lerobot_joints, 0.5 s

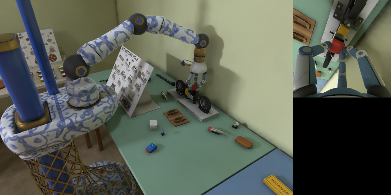R joints -7 61 -38 61 36 68 -26, 653 -120 123, 0 -1 -100, 100 -4 0, 19, tips 0 -39 146, 6 4 146, -5 4 146. Torso joints 573. Base. Camera -48 -833 674, 40 74 -54, 87 -49 -3
{"j1.pos": -6.8, "j2.pos": 61.4, "j3.pos": -38.2, "j4.pos": 61.3, "j5.pos": 35.6, "j6.pos": 67.5, "j7.pos": -26.4, "grip.pos": 13, "thumb_x.pos": 0.0, "thumb_y.pos": -38.9, "thumb_z.pos": 146.3, "index_x.pos": 6.2, "index_y.pos": 3.7, "index_z.pos": 145.8, "middle_x.pos": -5.0, "middle_y.pos": 3.7, "middle_z.pos": 146.1, "t1.pos": 573.1, "forward.pos": 0.0, "left.pos": 0.0, "turn_left.pos": 0.0}

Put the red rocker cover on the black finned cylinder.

{"j1.pos": -6.7, "j2.pos": 61.6, "j3.pos": -37.8, "j4.pos": 61.9, "j5.pos": 35.7, "j6.pos": 66.6, "j7.pos": -27.3, "grip.pos": 11, "thumb_x.pos": 0.0, "thumb_y.pos": -24.8, "thumb_z.pos": 142.5, "index_x.pos": -9.1, "index_y.pos": -5.3, "index_z.pos": 135.5, "middle_x.pos": 11.0, "middle_y.pos": -6.4, "middle_z.pos": 134.8, "t1.pos": 573.1, "forward.pos": 0.1, "left.pos": 0.0, "turn_left.pos": 0.0}
